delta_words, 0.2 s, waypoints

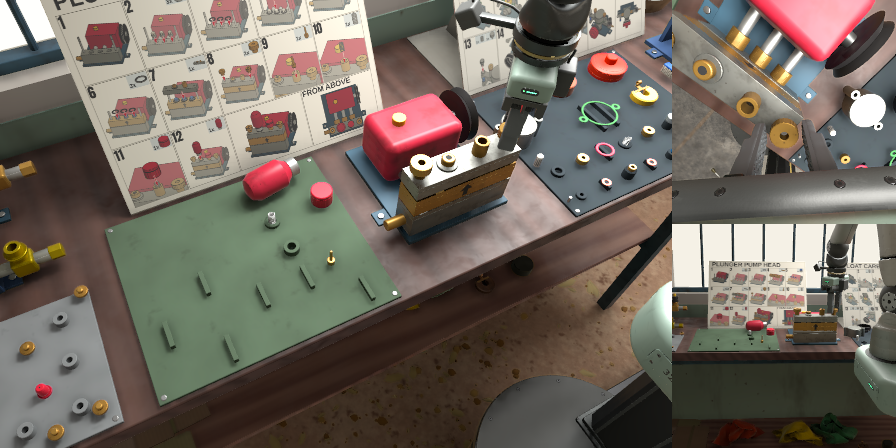R 233 494 521, 0 100 0, 32 0 95, 35. Camera 621, 1 80 60, 100 -1 0

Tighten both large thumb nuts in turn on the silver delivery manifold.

R left 5 up 25 near 5 ccw 9
